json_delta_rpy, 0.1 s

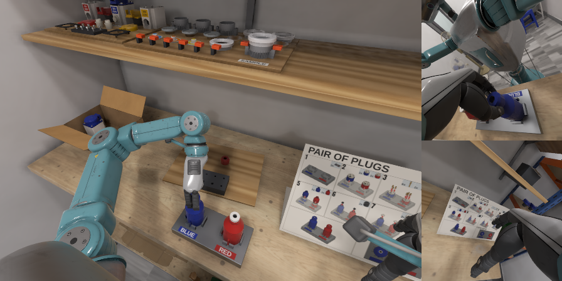R 491 -75 342, 9 11 -99, 99 6 10, 96, tips 15 -12 123, 21 106 124, 4 106 125. L 349 288 151, 1 0 -100, 52 85 0, 32, tips 15 -21 125, 21 -69 125, 4 -68 125. Base. Camera 202 -31 668, 42 64 -65, 84 -55 0

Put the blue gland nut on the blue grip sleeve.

{"left": {"position": {"x": 0.8, "y": -0.1, "z": 0.0}, "rotation": {"roll": -0.5, "pitch": 0.0, "yaw": -8.2}, "grip": 0.18}}
